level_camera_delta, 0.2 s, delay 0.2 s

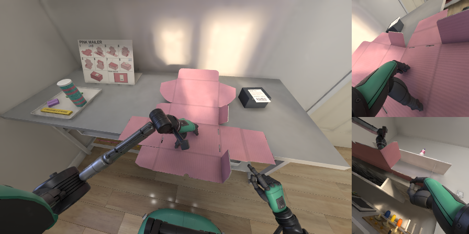R 313 564 167, -35 34 87, -12 -94 32, 0, tips 33 78 94, 29 110 121, 5 40 64, -9 37 59, -22 38 54. L 38 468 295, 0 100 2, -81 2 -59, 96, tips 15 12 123, 21 -106 124, 4 -106 126, -13 -107 122, -28 -104 102. Base. Head 10 38. Camera 1264, -2 73 68, 100 3 0

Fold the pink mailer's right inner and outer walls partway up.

R500440529491493495500t500500500i500500500m500500500r500500500l500500500 L497508500497499503500t500499501i500500500m499506501 B500500500
